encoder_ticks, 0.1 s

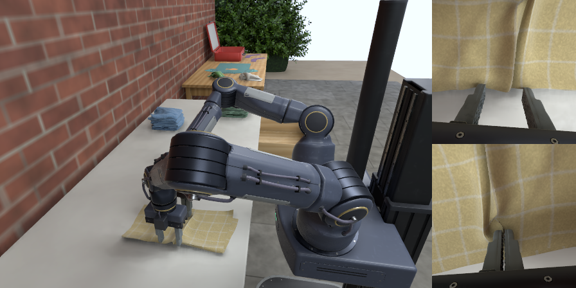R joints 7 75 48 90 -76 66 -12, 471 23 816, 1 5 -100, 100 -9 0, 2. L joints 21 55 36 98 -64 56 -44, 483 160 829, -1 0 -100, -100 8 1, 48. Torso joints 530. Base. Camera 214 729 1457, 19 -87 -46, -98 -19 -3
2124,2896,2594,3070,1178,2799,1917,2,2287,2677,2452,3167,1317,2689,1548,48,530,0,0,2048

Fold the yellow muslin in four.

2124,2897,2594,3069,1178,2799,1917,5,2285,2685,2446,3166,1311,2682,1553,48,530,0,0,2048
